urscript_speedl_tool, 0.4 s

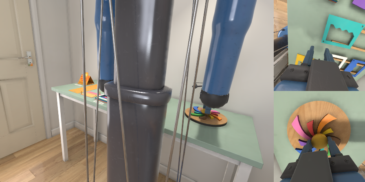R 441 330 818, 0 100 0, -25 0 -97, 54. L -2 311 939, 0 100 0, 47 0 88, 37. Base. Camera 379, 2 28 96, 100 -6 0

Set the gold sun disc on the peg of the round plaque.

speedl(in_tool([-0.001, 0.000, 0.015, 0.00, 0.00, 0.00]), a=5) # right
rq_move(135) # right
speedl(in_tool([0.000, 0.000, 0.000, 0.00, 0.00, 0.00]), a=5) # left
rq_move(153) # left
set_base([0.000, 0.000, 0.000])
